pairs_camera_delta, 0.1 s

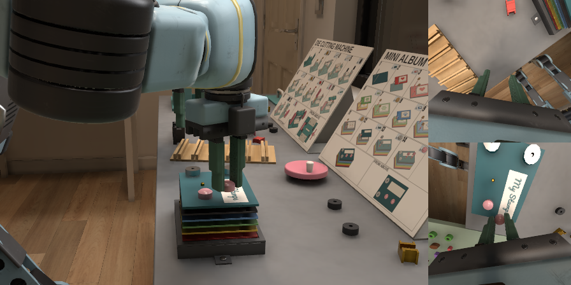R 19 55 668, 0 96 27, 83 -15 53, 21. L -50 -48 963, -1 96 27, -74 18 -65, 42. Base. Camera 348, 0 -96 -27

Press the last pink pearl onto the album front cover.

R: position x=-32 y=-20 z=+44 rotation rx=+0.1 ry=-13.0 rz=-3.7 grip=-21 | L: position x=+0 y=+0 z=+0 rotation rx=+0.0 ry=-0.1 rz=+0.0 | base forward=+0 left=+0 turn_left=+0.0
